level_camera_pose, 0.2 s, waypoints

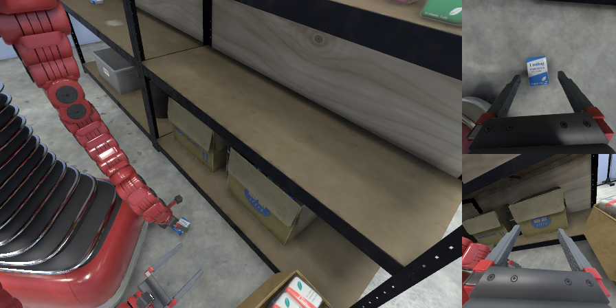R -74 705 294, 65 7 76, 68 40 -62, 80. L -167 971 561, 24 92 31, 79 0 -62, 80. Camera 1028, 4 69 72, 100 -6 0
R481676323565507576568540438080 L458743390524592531579500438080

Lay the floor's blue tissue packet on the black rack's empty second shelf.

R481677323565507576568539438080
